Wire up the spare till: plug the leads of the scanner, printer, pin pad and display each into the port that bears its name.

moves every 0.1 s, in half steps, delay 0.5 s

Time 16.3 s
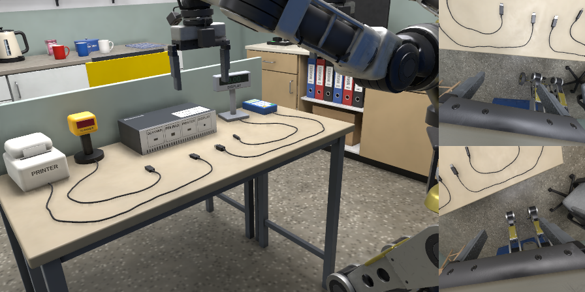C522 R573541500500600500587500550110e637497530 L488546456500600500587500550110e512501389

hold
B500500504
B500500514
B500500527
R499500498 L499500498 B500500540
B500500551
R499500498 L501500497 B500500560
L501500497 B500500567
B500500572
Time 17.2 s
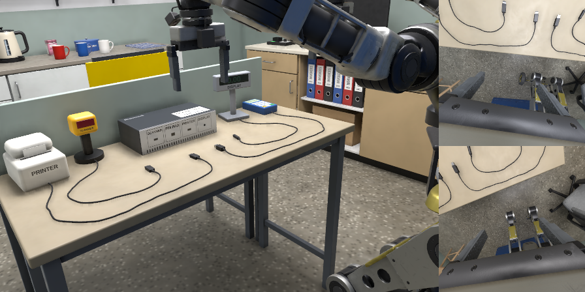C522 R571541499500600500585500552110e635497530 L487546452500600500585500553110e513501387

L499500498 B500500574
B500500574
B500500571
B500500565
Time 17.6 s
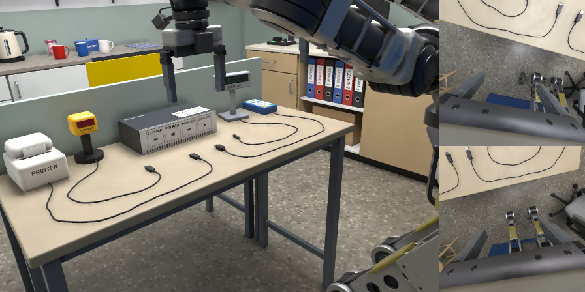C522 R561541488500600500575500566110e621497530 L486546429500600500575500566110e522501370

B500500557
L500500502 B500500547
B500500536
B500500523
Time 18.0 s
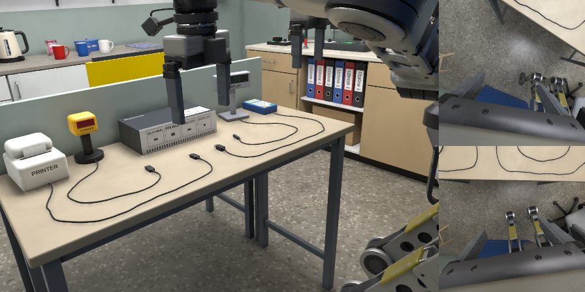C522 R551541472500600500559500581110e600497526 L491546397500600500559500581110e539501348

L500500502 B500500510
R500500502 L498500504 B506500501
B517500499
B530500499
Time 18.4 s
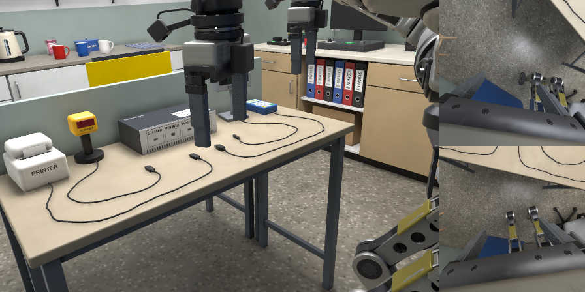C522 R546541460500600500546500589110e584497520 L499546377500600500546500589110e556501334

B541500500
B551500500
B558500499
B562500499
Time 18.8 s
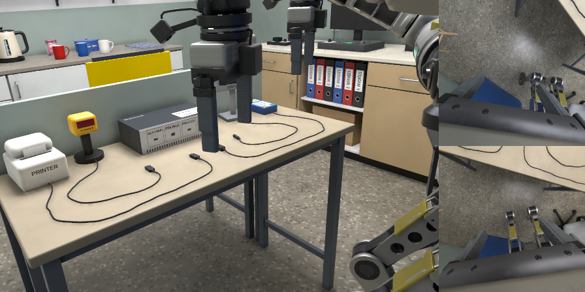C522 R545540456500600500542500591110e580497518 L501546372500600500542500591110e559501331

L500500500 B562500500
B560500500
B556500499
B550500499
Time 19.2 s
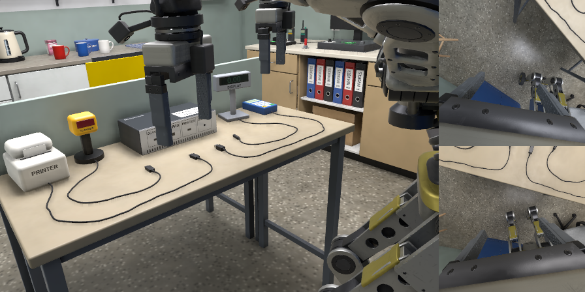C522 R526540465500600500542500591110e564497526 L482546381500600500542500591110e544501339

B540500500
B529500500
B516500500
hold
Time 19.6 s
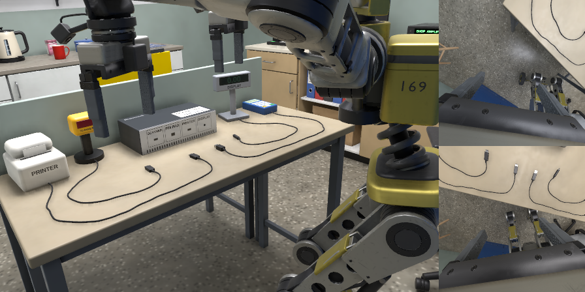C522 R504541476500600500542500591110e540497537 L460546391500600500542500591110e519501350

hold
hold
hold
hold
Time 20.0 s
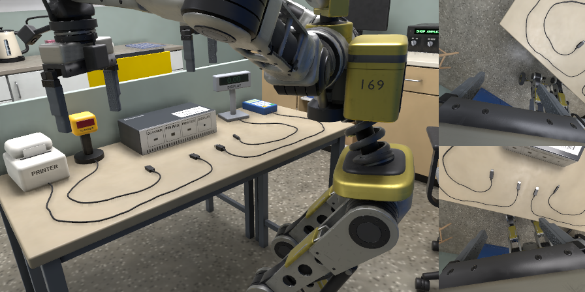C522 R487541484500600500543500591110e523497545 L443547399500600500542500591110e502501358

hold
R480526501500506500460
R460554503500514500460
R448572504500518500460
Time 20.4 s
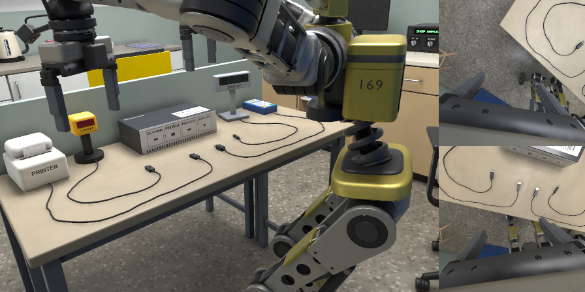C522 R487541484500600500542500591110e522497546 L442546400500600500542500591110e501501359

R442576504500520500466
R440578504500520500500
R440580504500520502500
R440580502500520502500
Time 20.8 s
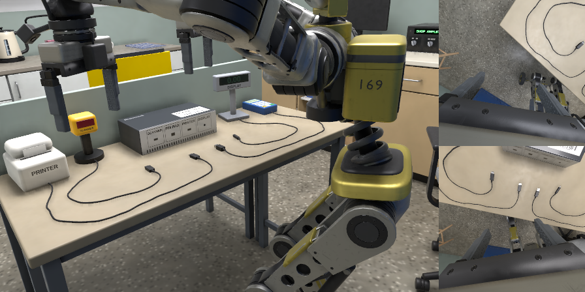C522 R484544484500600500545500589077e521498545 L442546400500600500542500591110e501501359

R440578502500518502500
R440578504500518502500
R440580504500520500500
R440580504500520500500
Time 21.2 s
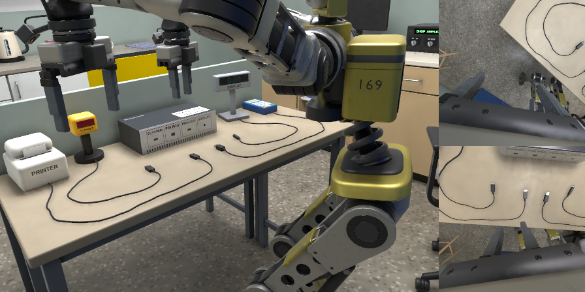C522 R471561485501600500558500581036e516507542 L442546400500600500542500591110e501501359

R442576502500520502500
R450564504500516502500
R460550501500512502500
R478528501500508502500
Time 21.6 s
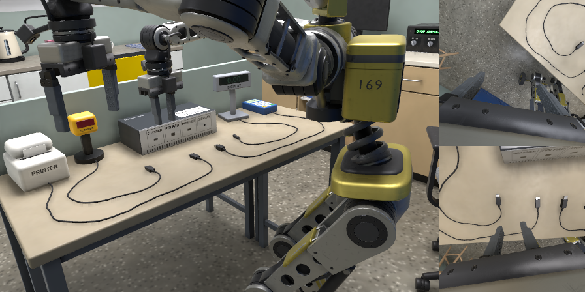C522 R460577486500600500568500573036e511518536 L442546400500600500542500591110e501501359

R492508500
hold
hold
R500526498500498500500
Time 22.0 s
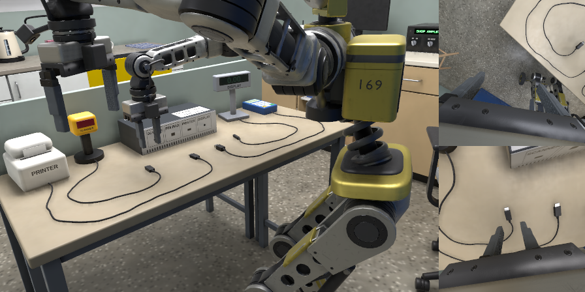C522 R446594486500600500579500562036e507529525 L442546400500600500542500591110e501501359

R500552498
R502560496
R502552498
R500540498
